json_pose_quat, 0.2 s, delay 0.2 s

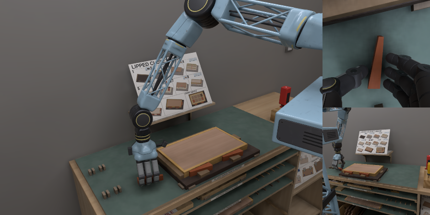R 672 212 895, -6 4 -100, -86 50 7, 32, tips 0 -29 175, 30 27 178, 0 27 178, -30 27 178. Base. Camera -25 807 1610, 64 -65 -40, -72 -69 -5
{"arm": {"position": [0.672, 0.212, 0.895], "rotation": [0.017, 0.498, -0.867, -0.031], "gripper": 0.032, "thumb": [0.000, -0.029, 0.175], "index": [0.030, 0.027, 0.178], "middle": [0.000, 0.027, 0.178], "ring": [-0.030, 0.027, 0.178]}, "base": [0.000, 0.000, 0.000]}

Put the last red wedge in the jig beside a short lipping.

{"arm": {"position": [0.672, 0.213, 0.895], "rotation": [0.016, 0.498, -0.867, -0.031], "gripper": 0.022, "thumb": [0.000, -0.025, 0.175], "index": [0.030, 0.021, 0.178], "middle": [0.000, 0.021, 0.178], "ring": [-0.030, 0.023, 0.178]}}
